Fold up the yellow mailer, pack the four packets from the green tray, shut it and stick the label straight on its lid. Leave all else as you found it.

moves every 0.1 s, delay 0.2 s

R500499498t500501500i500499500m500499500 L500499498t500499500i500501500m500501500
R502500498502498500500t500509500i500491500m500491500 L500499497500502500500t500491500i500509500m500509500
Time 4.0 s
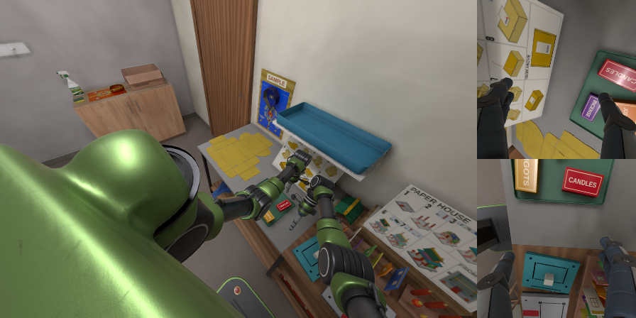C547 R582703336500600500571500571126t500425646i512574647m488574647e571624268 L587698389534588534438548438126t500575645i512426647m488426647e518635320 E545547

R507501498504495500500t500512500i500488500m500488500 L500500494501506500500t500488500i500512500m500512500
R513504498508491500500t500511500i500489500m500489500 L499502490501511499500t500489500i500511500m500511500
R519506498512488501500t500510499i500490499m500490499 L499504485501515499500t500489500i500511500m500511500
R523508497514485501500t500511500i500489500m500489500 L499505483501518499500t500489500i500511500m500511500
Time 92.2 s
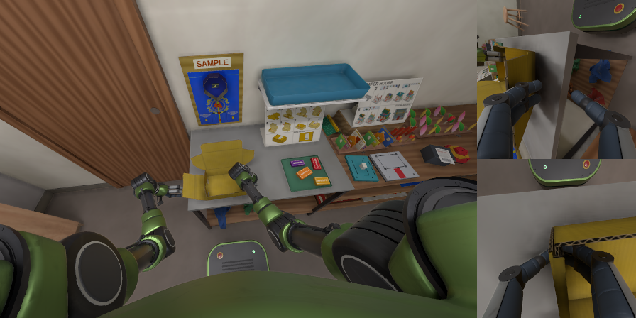C558 R517731344496600499401496486007t500490643i512513646m488514646e545652270 L418725332575565512436576489046t500532645i512469646m488469646e434652257 E494557

hold
Rt500506498i500498500m500499500 L510494501501500498500
Rt500515492i500490497m500492497 L520488503501500496500
Rt500524485i500482493m500483493 L528479504
Rt500526483i500479491m500481492 L531474504
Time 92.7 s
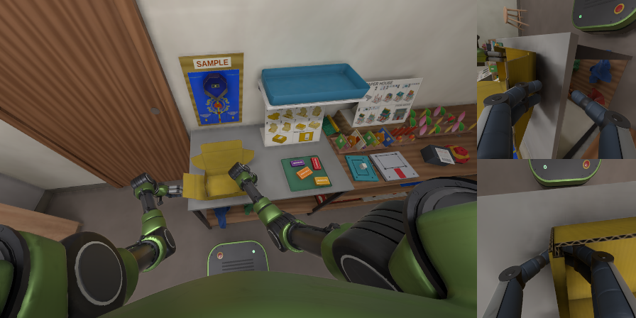C558 R517731344496600499401496486006t500490643i512513646m488514646e545652270 L420724332576564512437577490046t500532645i512469646m488469646e435653256 E494557

L535475505500500499500
L539481505500500498500
L541488506500500497500
L542494505
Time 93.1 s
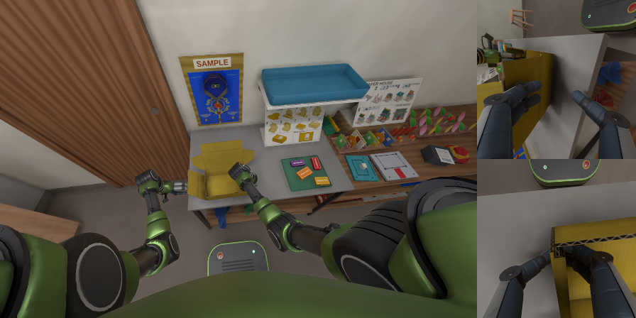C558 R517731344496600499401496486003t500492642i512512645m488513645e545652270 L433715334577562512439578490046t500532645i512469646m488469646e440654253 E494557

L540496506500500501500m500500501
L539497505500500505500
L535497504499500511500
L532497504498500516500
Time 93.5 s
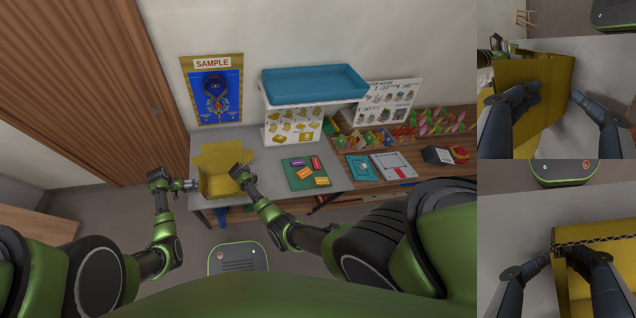C558 R517731344496600499401496486003t500492642i512512645m488513645e545652270 L448713336577563512438578490045t500532645i512469646m488469647e443655250 E494557

L526499502497500520500
Rt500526483m500483493 L520502500497500521500i500497501m500495501
L514505498496500522500i500499500m500495501
L511507497496501522500m500498501
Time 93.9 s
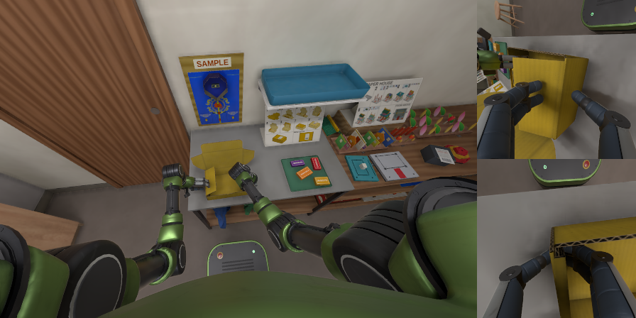C558 R517731344496600499401496486003t500492642i512512645m488512645e545652270 L456713338564576510425565487044t500532645i512470646m488472646e446655248 E494557

L509511497496501523500t500496500i500503500m500503500
L507515496496500522500t500493499i500506499m500507499
L506518495497500522500t500490498i500508499m500509498
L505519495497500520500t500496499i500503499m500505499
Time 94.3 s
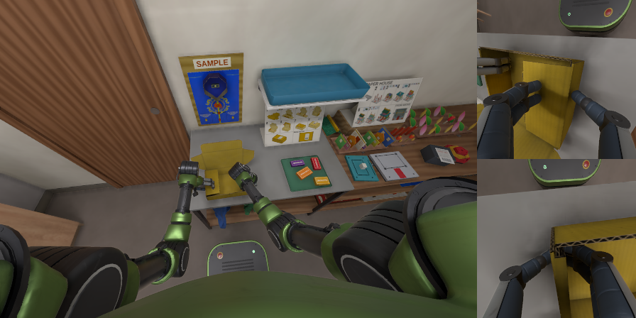C558 R517731344496600499401496486003t500492642i512512645m488512645e545652270 L459717337537593506409538485042t500530645i512471646m488471647e449655250 E494557

L504518496497500518500i500501500
L503516497497500515500m500500501
L500514498498500511500
L498512498499500508500t500496499i500501500m500502500
